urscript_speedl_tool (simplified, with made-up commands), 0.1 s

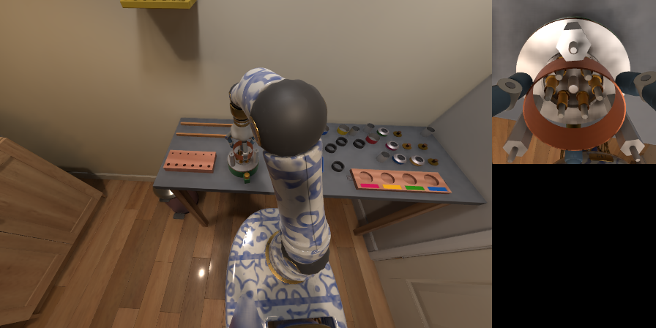R -13 547 451, 1 100 0, 94 0 -34, 82, tips 0 -49 146, 43 24 146, -43 25 147. Base. Camera 671, 0 83 56, 100 0 0

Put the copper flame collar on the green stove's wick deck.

speedl(in_tool([0.000, -0.008, 0.053, 0.00, 0.00, 0.00]), a=5)
rq_move(134)
set_thumb([0.000, 0.000, 0.000])
set_index([0.000, 0.000, 0.000])
set_middle([0.000, 0.000, 0.000])
set_base([0.000, 0.000, 0.00])
